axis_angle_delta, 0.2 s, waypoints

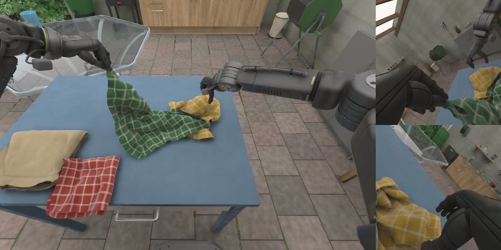R 653 -75 910, 14 5 -99, 93 33 15, 56, tips 13 5 104, 17 73 105, 3 73 105, -10 73 102, -22 74 92. L 559 231 1091, 27 -26 -93, -66 65 -37, 0, tips 12 -39 105, 20 -41 105, 4 -41 107, -11 -38 102, -23 -39 92. Base. Head 0 50. Camera 131 1 1345, 64 0 -77, 0 -100 0

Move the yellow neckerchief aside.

right position: 1.7 3.0 -2.3; rotation: -0.46 0.68 -0.57 1.2; gripper: 5.6; thumb: 0.0 0.0 0.0; index: 0.0 0.0 0.0; middle: 0.0 0.0 0.0; ring: 0.0 0.0 0.0; little: 0.0 0.1 0.0
left position: 0.0 0.0 0.0; rotation: -0.86 -0.43 -0.27 0.8; thumb: 0.2 -1.5 -0.6; index: -0.3 0.9 -0.4; middle: 0.0 0.7 -0.3
base: 0.0 0.0 0.0
head: 0.0 -0.1
